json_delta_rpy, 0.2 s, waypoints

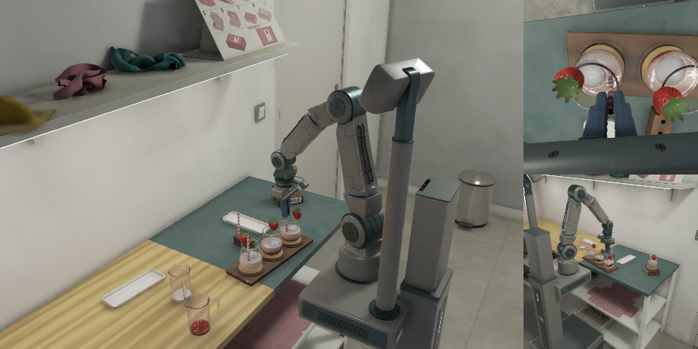R 397 -93 145, -1 -5 -100, 2 100 -6, 7. Base. Camera -399 1248 1015, 51 -76 -42, -84 -55 -2

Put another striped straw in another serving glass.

{"arm": {"position": {"x": -0.1, "y": -0.1, "z": -0.6}, "rotation": {"roll": 0.0, "pitch": 0.1, "yaw": 0.0}, "grip": 0.27}, "base": {"forward": 0.4, "left": 0.0, "turn_left": 0.0}}
